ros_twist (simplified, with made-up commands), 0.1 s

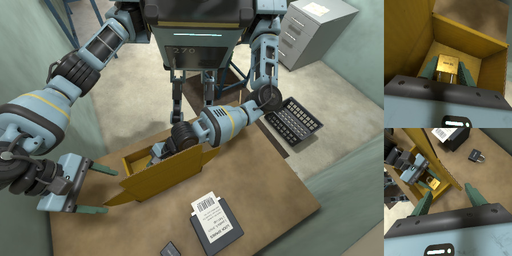R 689 -231 179, 3 57 -82, 100 -6 0, 79. L 616 -156 24, 42 -56 -71, -80 -60 0, 50. Base. Camera 762 -27 638, -49 2 -87, 0 100 2

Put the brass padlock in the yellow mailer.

right_twist: {linear: {x: 0.000, y: 0.000, z: 0.000}, angular: {x: 0.00, y: 0.00, z: 0.00}}
right_gripper: {position: 0.079}
left_twist: {linear: {x: -0.008, y: 0.003, z: -0.004}, angular: {x: 0.00, y: 0.00, z: 0.00}}
left_gripper: {position: 0.040}
cmd_vel: {linear: {x: 0.000, y: 0.000}, angular: {z: 0.00}}
